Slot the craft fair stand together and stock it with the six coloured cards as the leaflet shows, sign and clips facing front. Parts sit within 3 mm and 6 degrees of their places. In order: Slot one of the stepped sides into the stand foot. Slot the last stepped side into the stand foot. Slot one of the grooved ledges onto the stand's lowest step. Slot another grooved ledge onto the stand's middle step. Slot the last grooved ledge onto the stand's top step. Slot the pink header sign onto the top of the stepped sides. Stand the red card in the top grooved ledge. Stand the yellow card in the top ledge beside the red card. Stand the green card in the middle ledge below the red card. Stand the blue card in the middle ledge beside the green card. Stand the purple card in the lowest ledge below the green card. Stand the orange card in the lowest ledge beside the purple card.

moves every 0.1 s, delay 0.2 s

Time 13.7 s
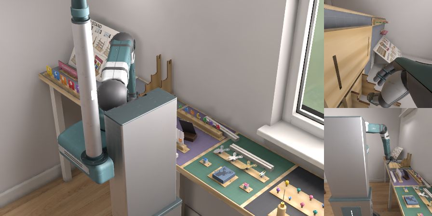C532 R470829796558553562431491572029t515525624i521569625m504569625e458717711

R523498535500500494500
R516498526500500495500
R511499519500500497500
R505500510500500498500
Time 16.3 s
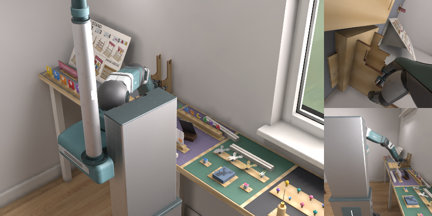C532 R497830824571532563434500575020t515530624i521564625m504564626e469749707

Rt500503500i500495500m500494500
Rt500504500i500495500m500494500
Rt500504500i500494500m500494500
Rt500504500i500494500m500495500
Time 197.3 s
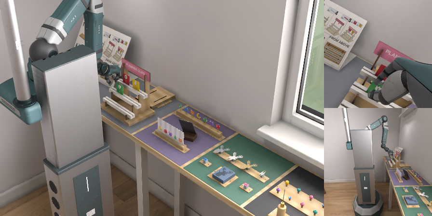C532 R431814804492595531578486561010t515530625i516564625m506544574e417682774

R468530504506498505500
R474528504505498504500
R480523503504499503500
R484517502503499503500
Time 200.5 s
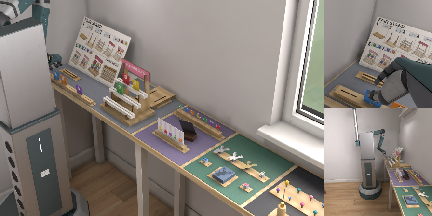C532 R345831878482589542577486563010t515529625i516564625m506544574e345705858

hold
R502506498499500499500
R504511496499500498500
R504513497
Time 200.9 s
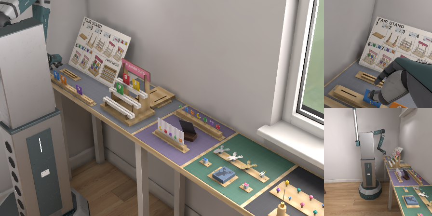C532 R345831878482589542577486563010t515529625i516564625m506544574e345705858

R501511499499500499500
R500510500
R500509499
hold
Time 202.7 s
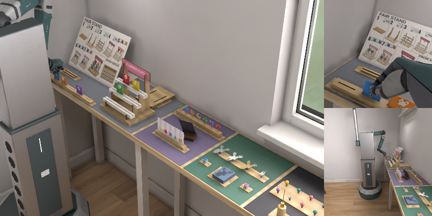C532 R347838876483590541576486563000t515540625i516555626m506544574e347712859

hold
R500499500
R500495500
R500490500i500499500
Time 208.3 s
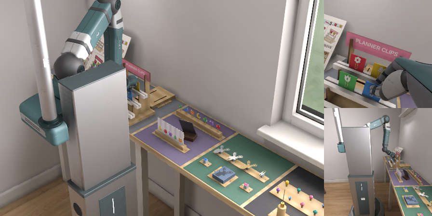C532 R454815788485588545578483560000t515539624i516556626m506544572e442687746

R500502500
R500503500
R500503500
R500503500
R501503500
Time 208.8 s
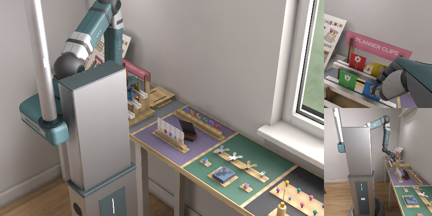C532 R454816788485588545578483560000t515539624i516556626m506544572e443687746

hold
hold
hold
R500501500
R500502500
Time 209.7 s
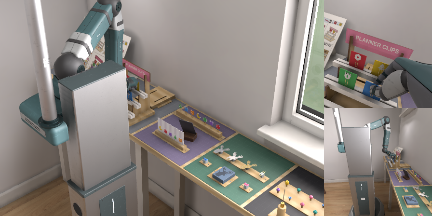C532 R455818788485588545578483560000t515539624i516556626m506544572e443689747

R502502501502500498500
R502501502497500501500t500502500
R502499503494500503500
R502499502494500503500
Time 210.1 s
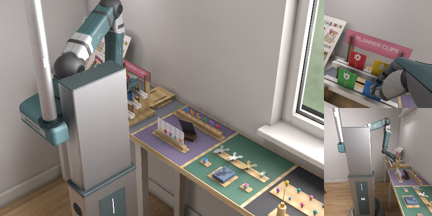C532 R455818789487587548578479559000t515539624i516556626m506544572e444693749

R502499502496500502500
R502500502497500501500
hold
hold
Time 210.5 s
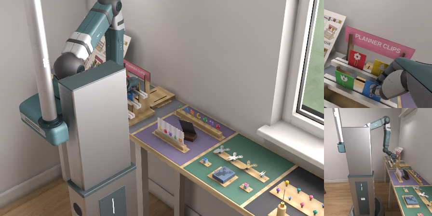C532 R456818790484589542578486560000t515540625i516556626m506544572e443689747

hold
R499499499
R498499497
R497499497
R497499497
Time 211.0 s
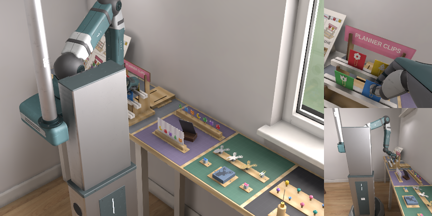C532 R456818790484590541578486561000t515540625i516556626m506544572e443688747

R498500498
R499502499
hold
hold
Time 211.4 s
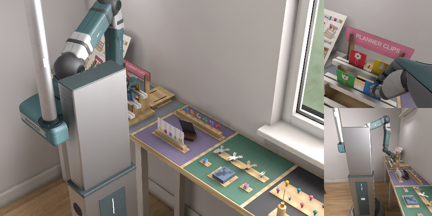C532 R455818788484590541578486561000t515540625i516556626m506544572e443688747

R500500500
hold
hold
R501500501
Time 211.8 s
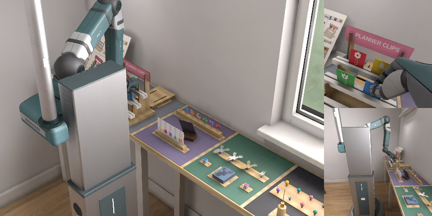C532 R455818788484590541578486561000t515540625i516556626m506544572e443688747

R502500502
R502500502
hold
R501500501
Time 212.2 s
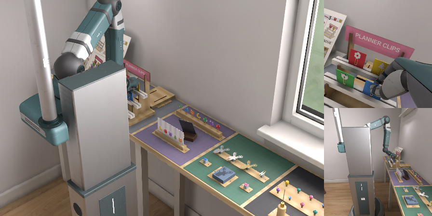C532 R455818789484590541578486561000t515540625i516556626m506544572e443688747

R501501501
hold
hold
hold
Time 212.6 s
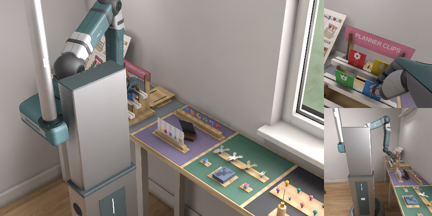C532 R456818789484590541578486561000t515540625i516556626m506544572e443688747

R501500501
hold
R501500501
hold
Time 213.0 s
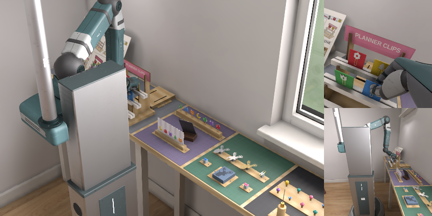C532 R456818789484590541578486560000t515540625i516556626m506544572e443688747

hold
hold
Rt501499500i500501500
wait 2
Ri500501500
hold
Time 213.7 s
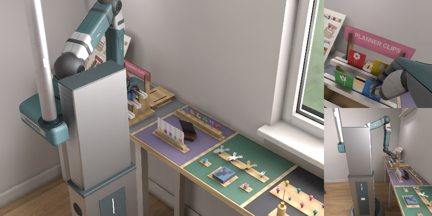C532 R456818789484590541578486560000t516539625i516557626m506544572e443688747

hold
Ri500501500
Rt499500500
hold
hold
Ri500501500
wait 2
Rt500499500
Ri500501500
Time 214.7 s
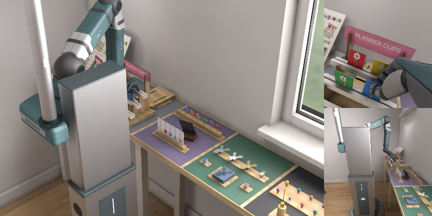C532 R456819789484590541578486560000t515538625i516559626m506544572e443689747

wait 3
Ri500501500
hold
hold
R500497500
R500493500i500501500
R500489500
R500487500
R498485498
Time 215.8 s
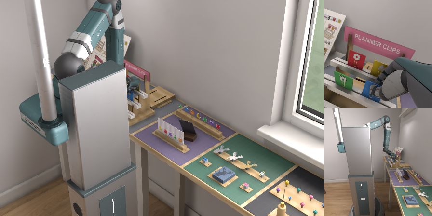C532 R456817790484590541578486560000t515538625i516560626m506544572e443686746

R496484496i500501500
R496489497
hold
hold
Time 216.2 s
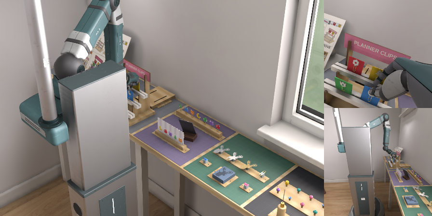C532 R455811789484590541578486561000t515538625i516561626m506544572e441681743

hold
R508500490498500497500t500495500i499499500m500500502
R518499480496500494500
R525499472494500492500
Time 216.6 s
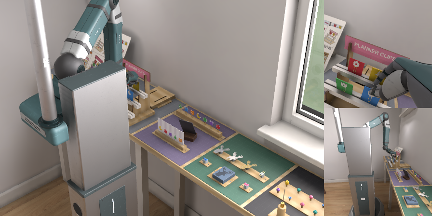C532 R455810788484590541578486561000t515538625i516561626m506544572e441680743

R527500470493500492500
R524500473494501493500
R519500479495501494500
R511500488
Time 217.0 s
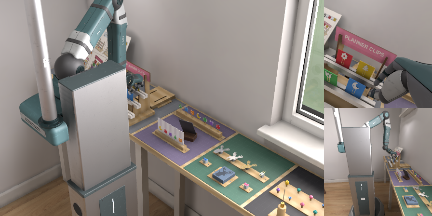C532 R465810777494594533577483562004t515533625i515560626m506544574e448678737

hold
R501500499
hold
hold
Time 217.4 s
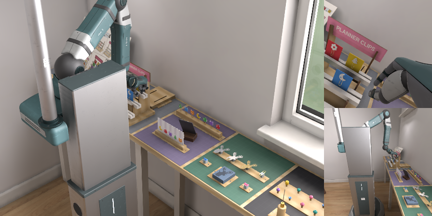C532 R469810773498595531576482562005t515533625i515560626m506544574e450678735

hold
B503500500
B514500500
B530500500
B546500500
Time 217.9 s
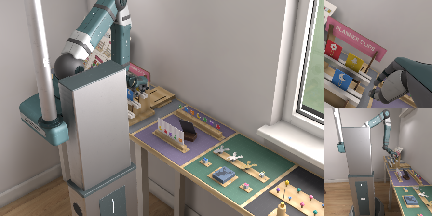C532 R469810773498595531576482562005t515533625i515560626m506544574e450678736

B556500500
B560500500
B558500500
B552500500
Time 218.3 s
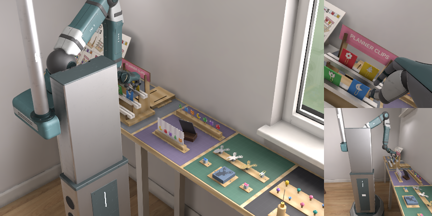C532 R456810788498595530576482562005t515533625i515560626m506544574e435678752

B542500500
B528500500
hold
hold
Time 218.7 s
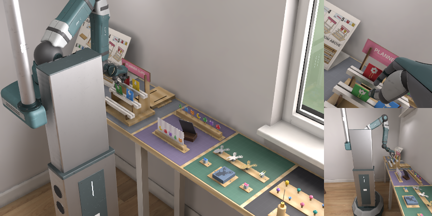C532 R443810801498595530576482562005t515533625i515560626m506544574e424678764

hold
hold
hold
hold
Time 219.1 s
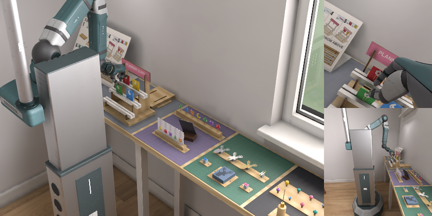C532 R442810802498595531576482562005t515533625i515560626m506544574e422678766

hold
R500507500
R498513502
R498514502500499500500
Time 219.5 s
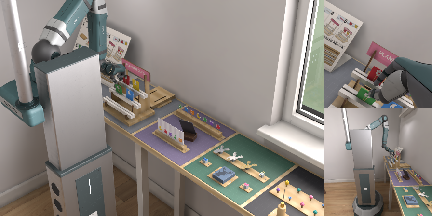C532 R442810803498595531576482562005t515533625i515560626m506544574e422678766

R500511501
R500510500
R500509500
R500505500
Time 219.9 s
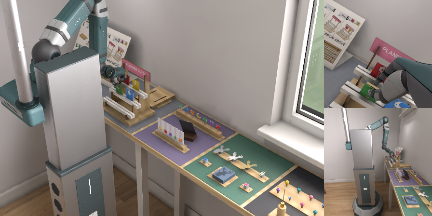C532 R441815803498595530576482563005t515533625i515560626m506544574e424683768

R500502500
hold
hold
R501500501
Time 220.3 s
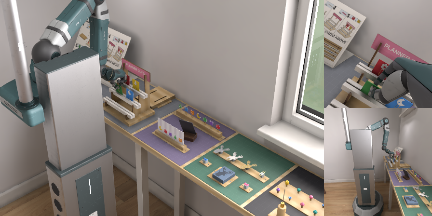C532 R441818803498595530576482563005t515533625i515560626m506544574e425686770

R503500502
hold
hold
R500499500500500500500
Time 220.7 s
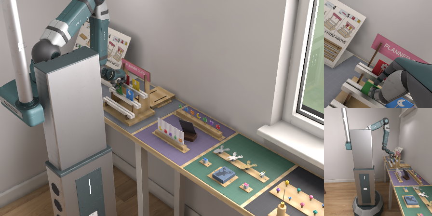C532 R442818804498595530576482562005t515533625i515560626m506544574e425686769

hold
Rt500506500i501495500
hold
Rt500506500i501494500
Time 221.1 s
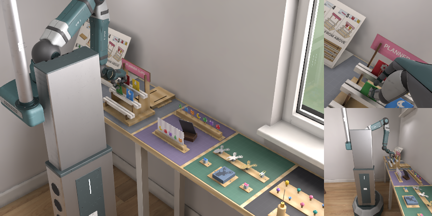C532 R442818804498595530576482562005t515533625i515560626m506544574e425685769

Rt500506500i500494500
Rt500503500i500496500
Rt500501499i500499499m500500499
Ri500499499
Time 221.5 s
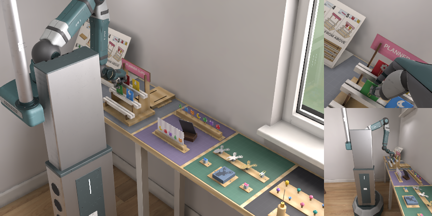C532 R442818804498595530576482562000t515539625i516555626m506544574e425685769

R500501500i500499499
Ri500501499m500500499
R500501500
hold
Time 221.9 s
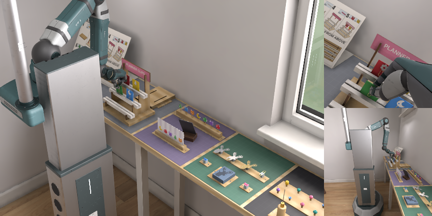C532 R442818804498595530576482562000t515537625i517552626m506544573e425685769

hold
Rt500499500i500501500
Rt500500501
Rt500501500
Ri500501500
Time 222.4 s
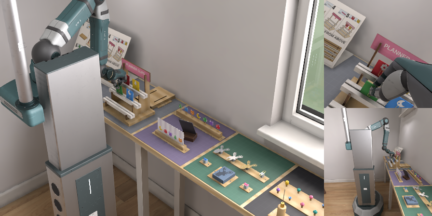C532 R442818804498595530576482562000t515536625i517551625m506544573e425686769

Rt500502499
hold
hold
hold
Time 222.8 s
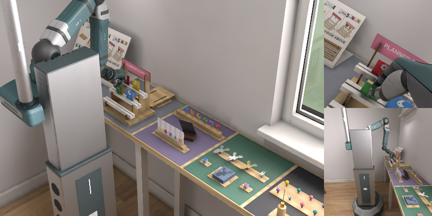C532 R442818804498595530576482562000t515535625i517550625m506544573e425686769

hold
Rt500501500i500501500
Rt500501500
Rt500501500
Rt500501500
Ri500501501
hold
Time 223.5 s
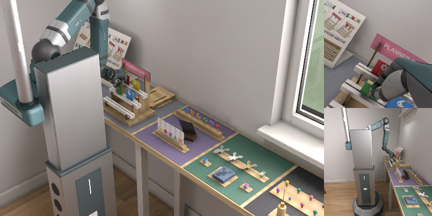C532 R442818804498595530576482562000t515533626i517549625m506544573e425686769

hold
Ri500501500
hold
Ri500501500
hold
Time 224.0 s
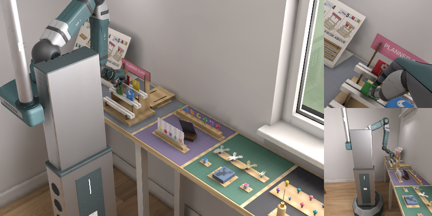C532 R442818804498595530576482562000t515534626i517551625m506544573e425686769

hold
Ri500501500
hold
hold
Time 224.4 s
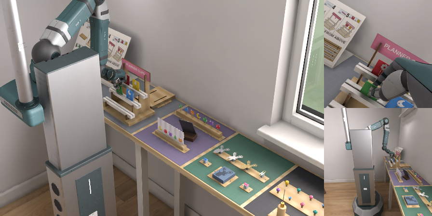C532 R442818804498595530576482562000t515534626i517552625m506544573e425686770

Ri500501500
hold
hold
Ri500501500
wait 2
R501500501i500501500
hold
R501500501
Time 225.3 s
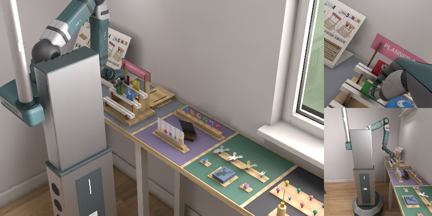C532 R442818804498595530576482562000t515534626i517554625m506544573e425686770

Ri500499500
hold
hold
Rt500503499i500501500
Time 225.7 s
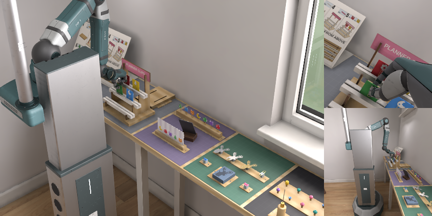C532 R442818804498595530576482562000t515534626i517554625m506544573e425686769

Ri500501500
Rt500503499
Rt500503499i500499500
hold
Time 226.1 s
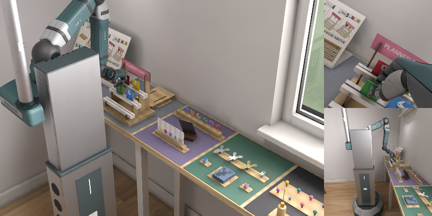C532 R442818804498595530576482562000t515537625i517555625m506544573e425686769

Rt500503499
Ri500501500
Rt500503499
hold
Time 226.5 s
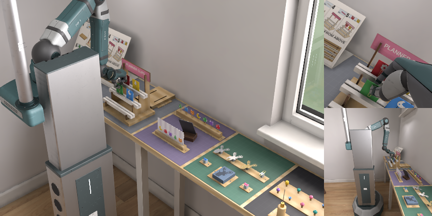C532 R442818804498595530576482562000t515538624i517555626m506544573e425686769

hold
R501500500
R501500501
hold
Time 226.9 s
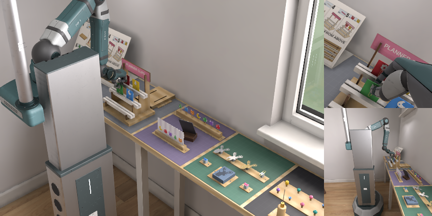C532 R442818804498595530576482562000t515539624i517556626m506544573e425686769

hold
hold
Rt501499500i500501500
hold
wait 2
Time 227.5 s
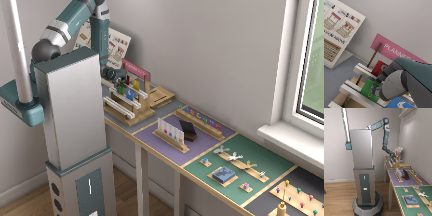C532 R442818805498595530576482562000t515539624i517557626m506544573e425686769

Ri500501500
Rt499499500
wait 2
Rt500499500i500501500
Rt500499500
Rt500499500
Rt500498500
Ri500501500
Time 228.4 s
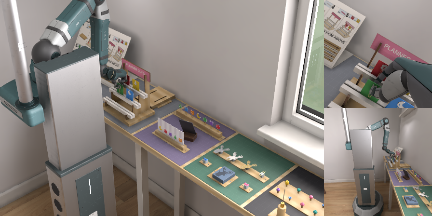C532 R442818805498595530576482562000t515537624i517559626m506544573e425686769

hold
Rt500498500
hold
Rt500498500
Rt499498500i500501500
hold
Rt499498500
Rt500498500
Rt500498500i500501500
Rt500498500
hold
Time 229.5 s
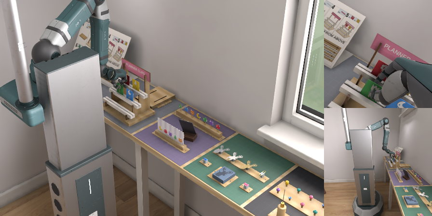C532 R442818805498595530576482562006t514531624i517560626m506544573e425686769

hold
R501500500i500501500
R502499501
R501497501
R500494500
R500491500i500501500
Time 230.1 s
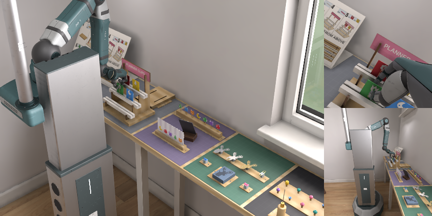C532 R443818805498595530576482562008t514530624i517562626m506544573e425686769

R500490500
R497487497
R495485495
R496489496i500501500
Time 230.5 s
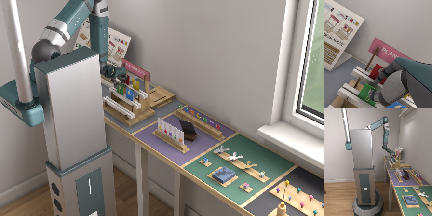C532 R443814805498595530576482562009t514530624i517563626m506544573e424682768

hold
hold
hold
R493505491501500500500t501499501i498501500m500500502
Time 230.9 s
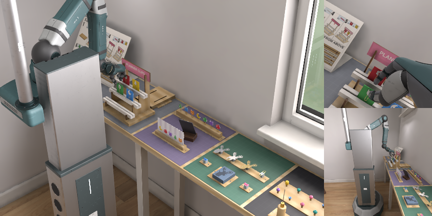C532 R441811803498595530576482562009t514530624i517563626m506544573e422678766

R486511481501500499500
R482521473501500498500t501500500
R481529472502500498500
R482533474
